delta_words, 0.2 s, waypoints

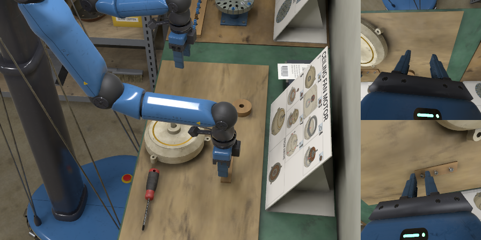R 48 1380 1084, 0 100 0, 19 0 98, 24. L -66 1277 1458, 0 100 -1, 34 1 94, 51. Base. Camera 1436, -4 73 68, 100 6 0

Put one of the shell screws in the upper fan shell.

R right 1 down 12 away 1 L right 0 B500500500
